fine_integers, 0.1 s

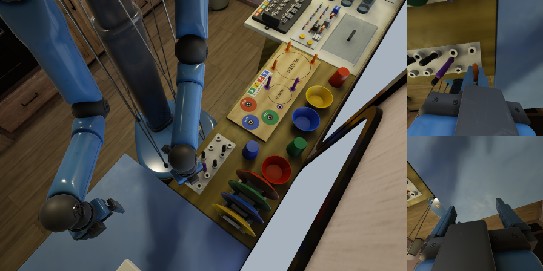R 399 -432 943, 0 0 -100, 0 -100 0, 94. L 440 -154 836, 0 0 -100, -9 -100 0, 12. Base. Camera 644 -232 1671, -32 24 -91, 66 75 -3
39916,-43174,94293,-31411,2,13,9400,44008,-15449,83591,31355,-1427,-8,1162,0,0,0

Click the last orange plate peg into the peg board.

39904,-43158,94309,-31415,2,5,9400,43959,-15177,87814,31368,-1425,-29,0,1,-6,-2
